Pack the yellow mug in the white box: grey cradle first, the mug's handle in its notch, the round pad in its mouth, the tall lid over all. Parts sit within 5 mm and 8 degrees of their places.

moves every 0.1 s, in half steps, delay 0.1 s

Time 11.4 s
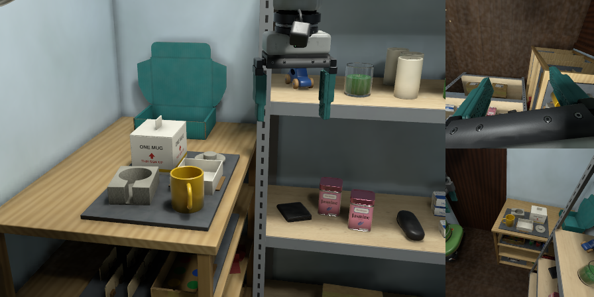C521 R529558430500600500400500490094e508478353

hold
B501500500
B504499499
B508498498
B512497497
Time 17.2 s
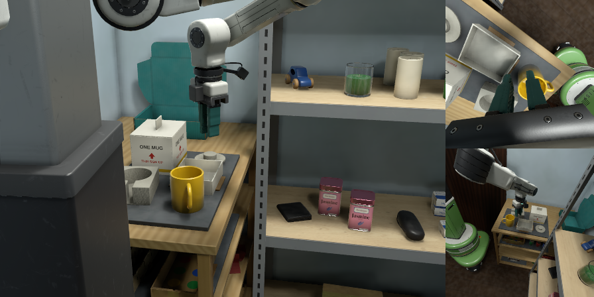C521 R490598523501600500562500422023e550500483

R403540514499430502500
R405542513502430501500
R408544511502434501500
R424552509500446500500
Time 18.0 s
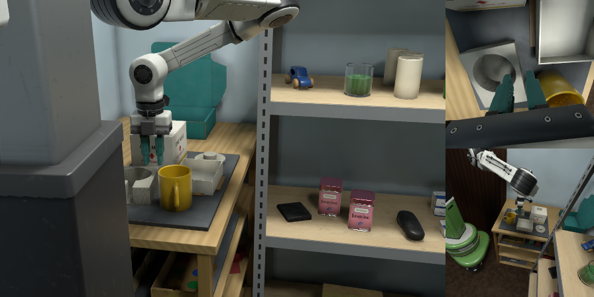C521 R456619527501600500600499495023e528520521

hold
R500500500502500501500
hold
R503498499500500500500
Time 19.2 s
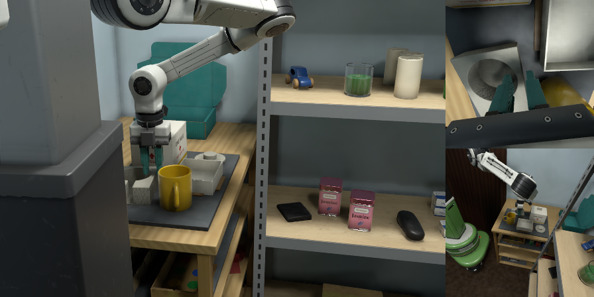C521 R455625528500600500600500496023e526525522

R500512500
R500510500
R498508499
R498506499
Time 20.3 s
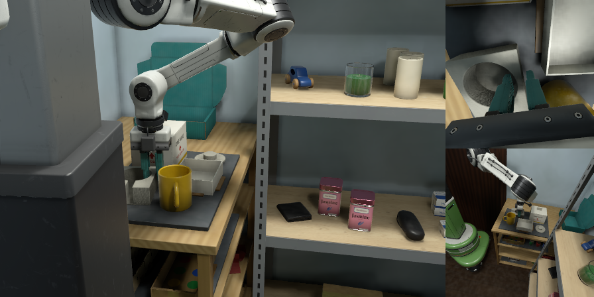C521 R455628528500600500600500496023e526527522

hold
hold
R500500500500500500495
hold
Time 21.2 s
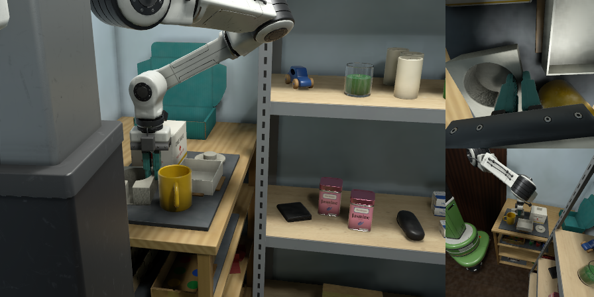C521 R455628528500600500600500496012e526527522

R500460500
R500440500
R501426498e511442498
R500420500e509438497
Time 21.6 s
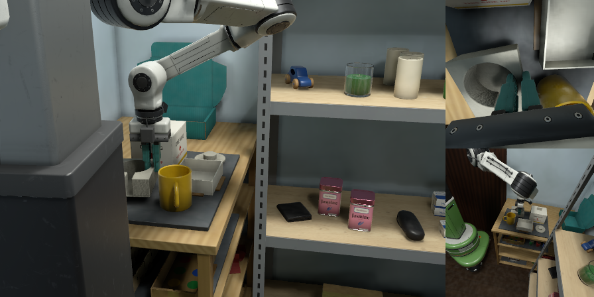C521 R455621528500600500600500496012e527522522

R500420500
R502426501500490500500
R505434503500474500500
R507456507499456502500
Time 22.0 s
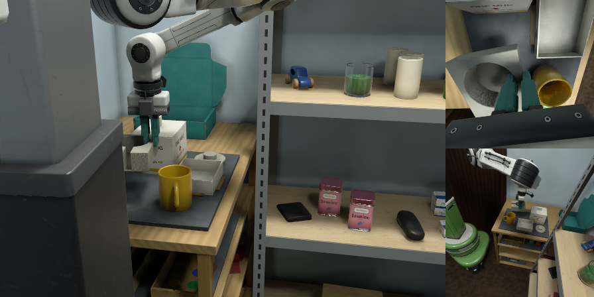C521 R456602528500600500600500502012e529505520

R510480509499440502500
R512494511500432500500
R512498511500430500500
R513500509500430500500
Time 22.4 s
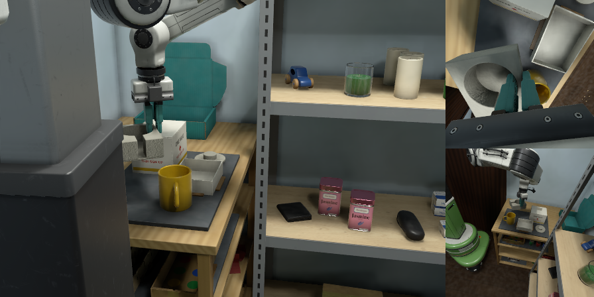C521 R458598530500600500592500539012e530500519

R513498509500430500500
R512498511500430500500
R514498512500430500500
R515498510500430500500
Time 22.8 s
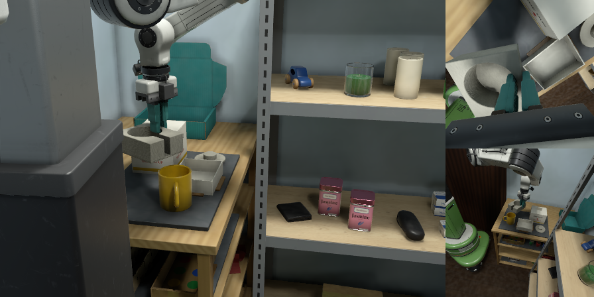C521 R460597532500600500560500580012e530496518

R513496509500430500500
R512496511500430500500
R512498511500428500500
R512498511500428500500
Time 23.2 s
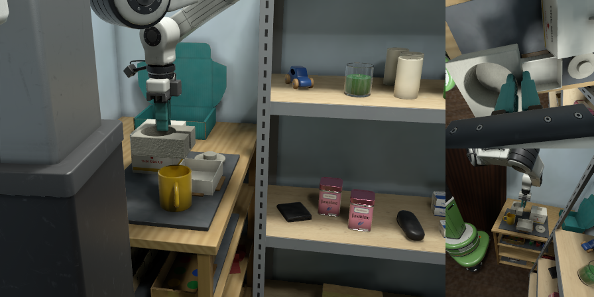C521 R463597534500600500512500599012e530493517

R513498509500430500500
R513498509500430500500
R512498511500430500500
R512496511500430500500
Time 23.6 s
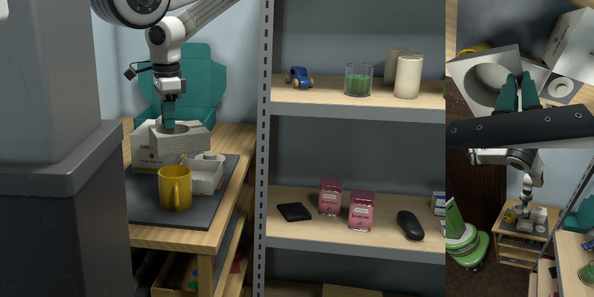C521 R466597536500600500460500592012e531491515

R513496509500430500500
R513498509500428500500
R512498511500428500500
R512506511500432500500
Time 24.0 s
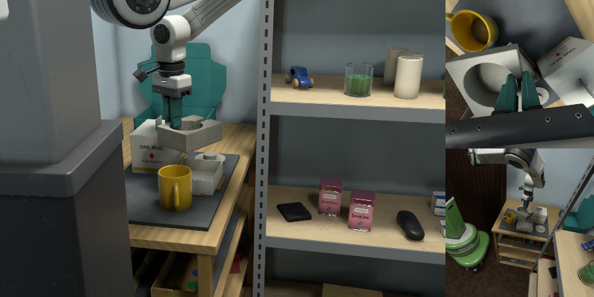C521 R469596539500600500416500554012e532490513

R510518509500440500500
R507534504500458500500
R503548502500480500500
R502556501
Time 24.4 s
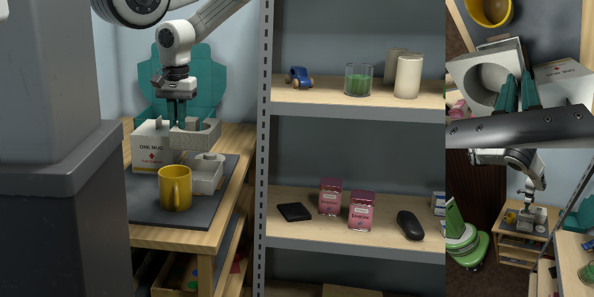C521 R471600540500600500402500520012e532493514

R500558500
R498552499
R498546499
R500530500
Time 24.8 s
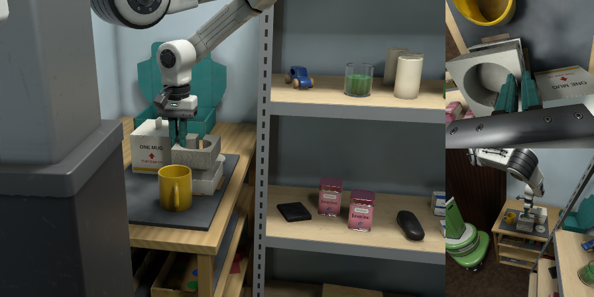C521 R471612541500600500402500518012e531502517

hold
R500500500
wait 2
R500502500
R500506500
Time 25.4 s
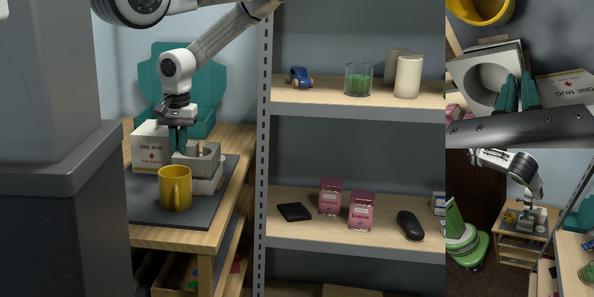C521 R471617541500600500402500518012e531505518

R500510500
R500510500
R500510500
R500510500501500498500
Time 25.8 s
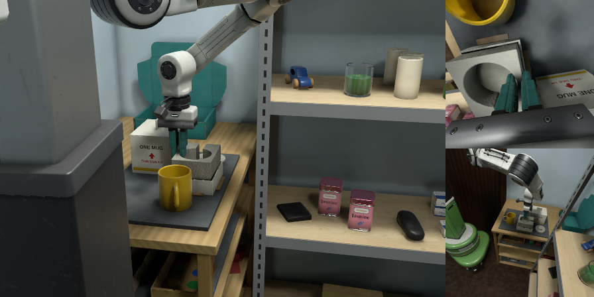C521 R471618541500600500402500518012e531507518

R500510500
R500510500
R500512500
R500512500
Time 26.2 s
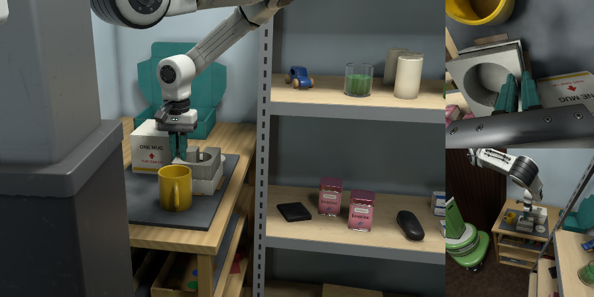C521 R471621541500600501402500518012e530508519

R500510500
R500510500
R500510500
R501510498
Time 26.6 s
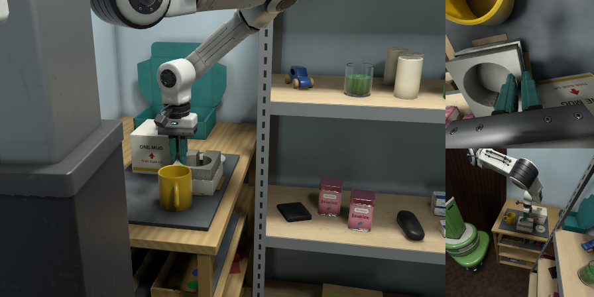C521 R471623541500600500402500518012e530511520

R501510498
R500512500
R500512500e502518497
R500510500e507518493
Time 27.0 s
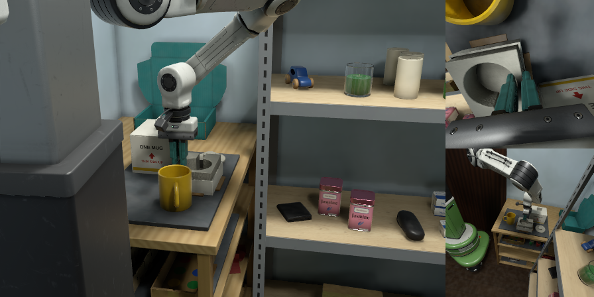C521 R471626541500600501402500518012e529513520

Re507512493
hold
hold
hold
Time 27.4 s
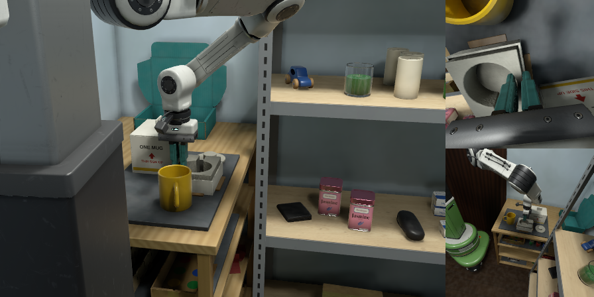C521 R471627541500600500402500518012e530515519

R500502500500500500512
hold
hold
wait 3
R500490500
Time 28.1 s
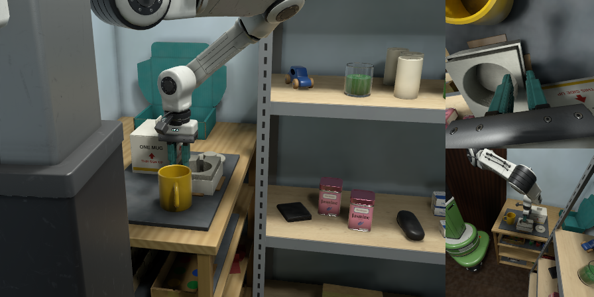C521 R471628541500600500402500518024e530516519

R500472500
R499450497500500500540
R500434493500500500540
R500432478500494500540
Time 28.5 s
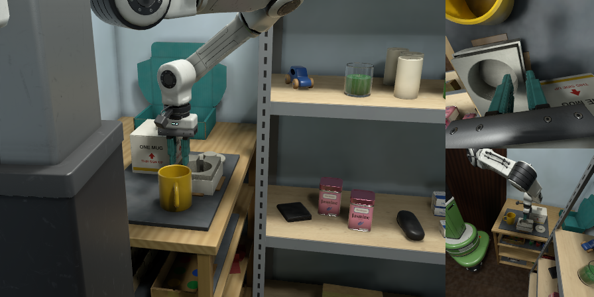C521 R471622541500600500402500518024e531511518

R501444452500486500540
R502464426500478500540
R502484412499474502540
R501496406497472501540
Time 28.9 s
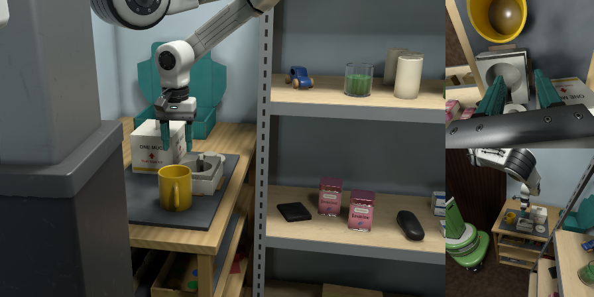C521 R471610529500600501400500506058e535499513

R501502406498472499500
R500506421500476500500
R501514445500484500500
R501516469500492500500
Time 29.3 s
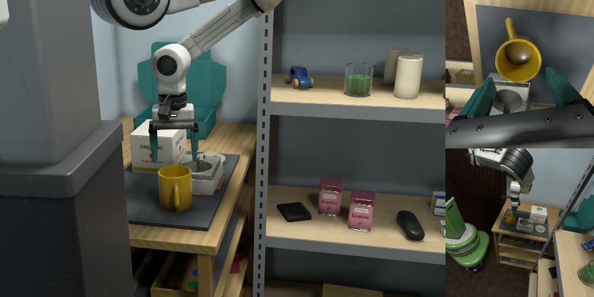C521 R471610512500600500401500489088e536500511

hold
hold
R500500500498500499500
hold
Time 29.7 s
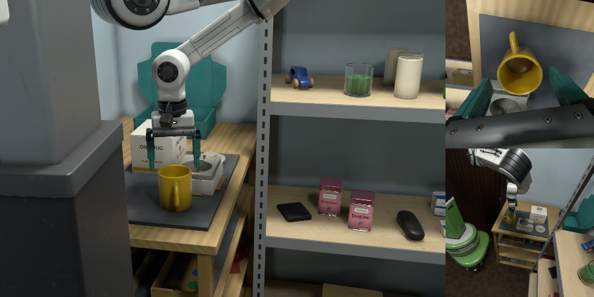C521 R472612508500600501401500485093e537502510

hold
R500502500
R500506500
R500510500
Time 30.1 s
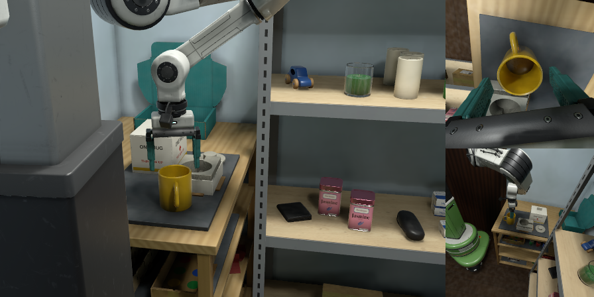C521 R472613508500600500401500485093e536502511

R499510502
R499510502
R500512500
R500512500
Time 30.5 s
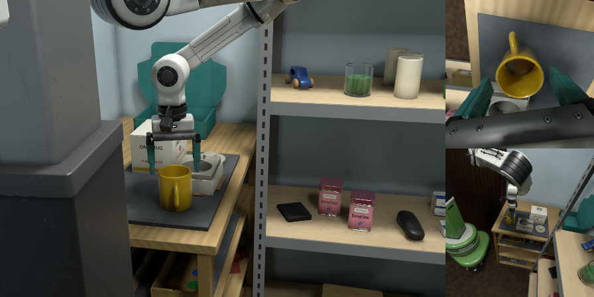C521 R472615508500600500401500485093e536505511

R500510500
R500510500
R500510500
R500512500
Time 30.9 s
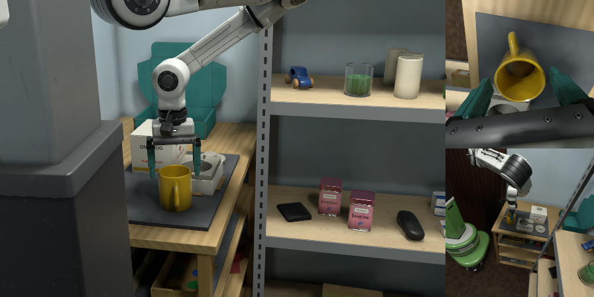C521 R472618509500600500401500485093e536507512

R500512500
R500510500
R500510500
R500510500
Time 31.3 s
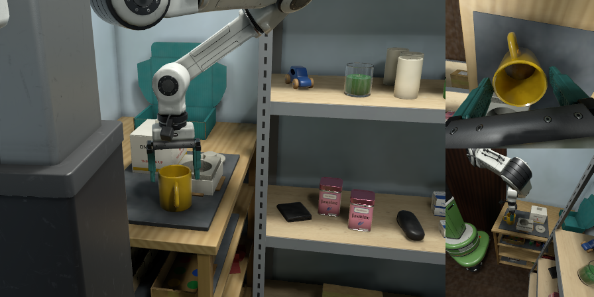C521 R472620509500600500401500485093e536509512

R500508500e504512498
Re505508496
hold
R500500500
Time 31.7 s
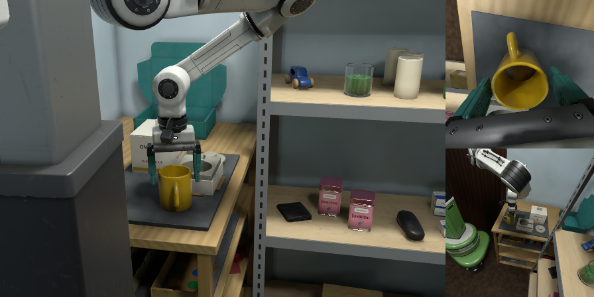C521 R472622509500600500401500485093e536511512

hold
R498500499500498500460
R498500499500498500460
R501500498500500500460
hold
R500498500
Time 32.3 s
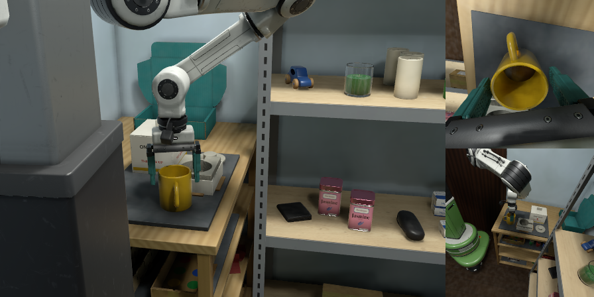C521 R472622508500600500401500485093e536512512

R500498500500500500460
R500498500500500500490
R500498500500500500490
R500488500500500500490
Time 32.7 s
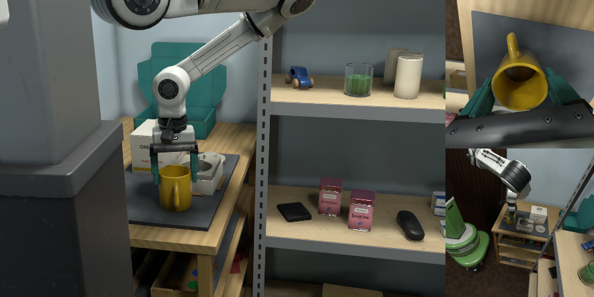C521 R472622508500600500401500485081e536512512

R500468500
R499444502500506500500
R501422506500518500500
R503422509500532500500
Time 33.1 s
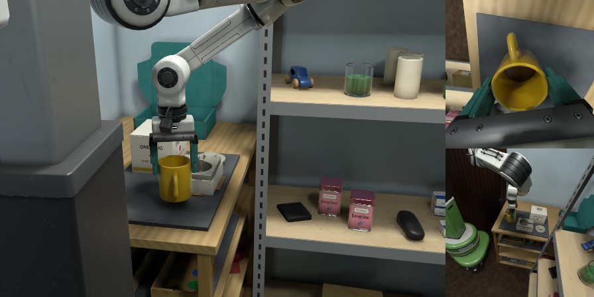C521 R472614509500600500401500488081e536506511

R505442513500548500500
R507464519500562500500
R508482520500568500500
R508494520502568501500e520524470
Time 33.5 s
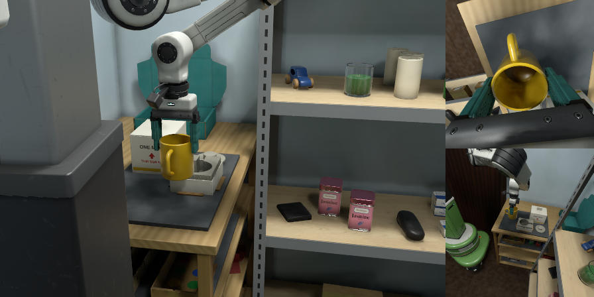C521 R473602512500600500404500527081e539496505

R507498522502568501500e518530473
R505496521500568500500e513528480
R507494519500568500500e513520480
R508496520500568500500
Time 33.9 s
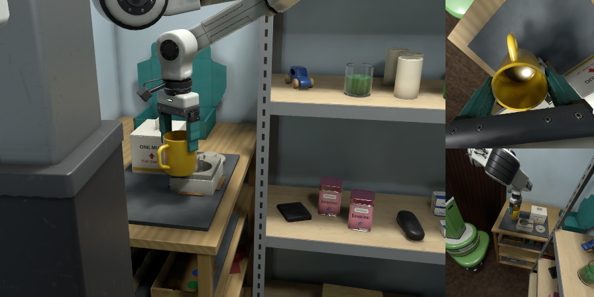C521 R475602517500600500434500575081e544502498

R508496520500566500500
R507496522500566500500
R505494521500568500500
R508496520500568500500
